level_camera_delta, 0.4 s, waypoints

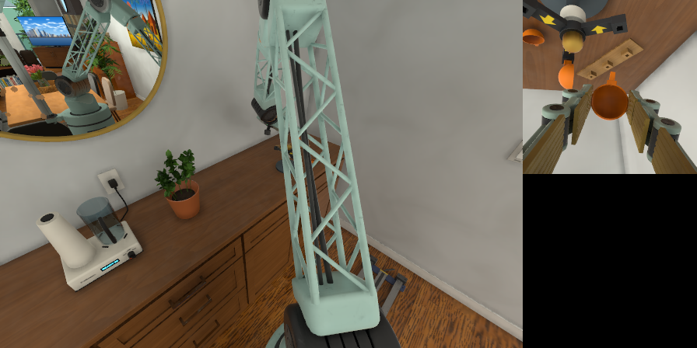R 115 532 1102, 30 64 71, -83 -20 53, 48. Camera 778, 0 61 79, 100 0 0

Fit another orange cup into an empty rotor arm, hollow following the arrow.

R471538491492473486490
